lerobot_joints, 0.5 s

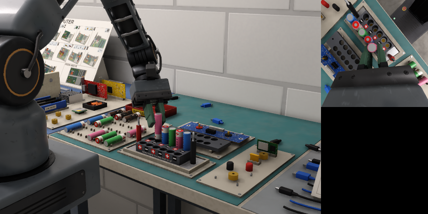R joints -9 45 97 -28 69 152, 468 -22 882, -36 -51 -78, -81 58 0, 16. Torso joints 515. Base. Camera -319 -603 1213, 78 56 -29, 58 -81 -1
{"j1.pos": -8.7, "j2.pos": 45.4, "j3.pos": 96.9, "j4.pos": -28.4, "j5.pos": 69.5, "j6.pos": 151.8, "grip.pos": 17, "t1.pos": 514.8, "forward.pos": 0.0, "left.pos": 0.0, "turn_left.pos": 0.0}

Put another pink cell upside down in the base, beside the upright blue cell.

{"j1.pos": -8.5, "j2.pos": 46.5, "j3.pos": 96.9, "j4.pos": -28.8, "j5.pos": 68.5, "j6.pos": 152.3, "grip.pos": 0, "t1.pos": 514.8, "forward.pos": 0.1, "left.pos": 0.0, "turn_left.pos": 0.0}
